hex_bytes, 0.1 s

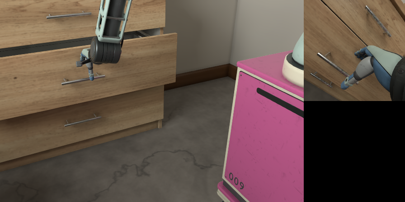R -242 414 1038, -22 89 40, -42 -45 78, 81, tips 13 -11 103, 17 90 104, 3 89 105, -10 90 102, -24 88 86. Camera 548, 0 47 88, 100 0 0

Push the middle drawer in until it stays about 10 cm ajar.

8018008008008008000008008008007FD7F3810800800800800800800800800800
